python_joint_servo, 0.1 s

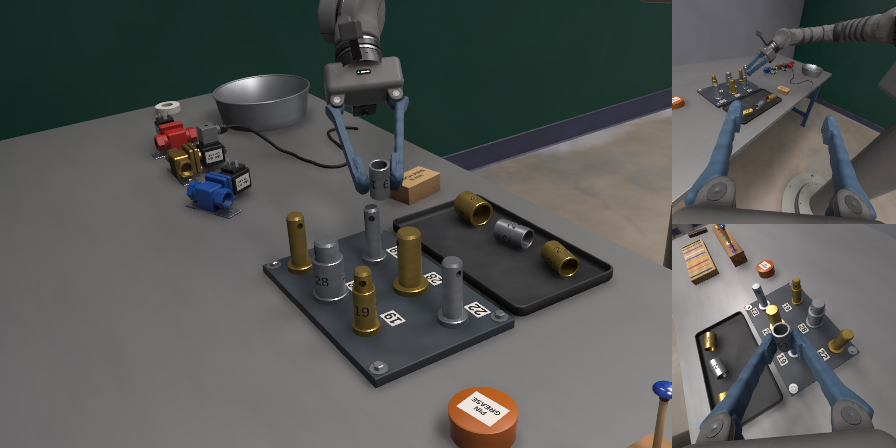R joints 57 73 -71 101 -98 35 -25, 615 -355 119, 62 44 -65, 57 -82 0, 24. L joints 13 37 -5 121 -98 90 -76, 412 108 243, 3 -97 -23, -100 -3 1, 124. Camera 1342 37 481, -75 -48 -45, -50 86 -8
right.servo_j([0.990, 1.281, -1.239, 1.758, -1.712, 0.618, -0.437])
right.gripper.move(0.024)
left.servo_j([0.228, 0.644, -0.090, 2.116, -1.707, 1.569, -1.321])
left.gripper.move(0.124)

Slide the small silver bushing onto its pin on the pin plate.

right.servo_j([0.888, 1.298, -1.217, 1.777, -1.771, 0.337, -0.224])
right.gripper.move(0.000)
